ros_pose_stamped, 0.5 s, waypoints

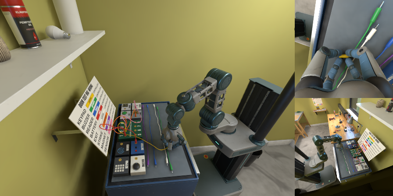R 523 93 991, -1 0 -100, 85 -52 -1, 21, tips 0 -20 157, 20 0 158, 0 20 157, -19 0 158. Base. Camera 771 561 1676, -19 -81 -55, -97 23 -1
pose: {position: {x: 0.5229, y: 0.0929, z: 0.9909}, orientation: {x: -0.872, y: -0.489, z: 0.004, w: 0.001}}
gripper: {position: 0.0208}
thumb: {thumb_x: 0.0000, thumb_y: -0.0198, thumb_z: 0.1574}
index: {index_x: 0.0199, index_y: 0.0000, index_z: 0.1576}
middle: {middle_x: 0.0000, middle_y: 0.0200, middle_z: 0.1575}
ring: {ring_x: -0.0193, ring_y: 0.0000, ring_z: 0.1575}
base: {forward: 0.0000, left: 0.0000, turn_left: 0.000}

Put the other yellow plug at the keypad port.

pose: {position: {x: 0.5236, y: 0.0907, z: 0.9905}, orientation: {x: -0.872, y: -0.489, z: 0.003, w: 0.001}}
gripper: {position: 0.0209}
thumb: {thumb_x: 0.0000, thumb_y: -0.0204, thumb_z: 0.1573}
index: {index_x: 0.0215, index_y: 0.0000, index_z: 0.1575}
middle: {middle_x: 0.0000, middle_y: 0.0197, middle_z: 0.1574}
ring: {ring_x: -0.0192, ring_y: 0.0000, ring_z: 0.1576}
base: {forward: 0.0003, left: 0.0000, turn_left: 0.000}
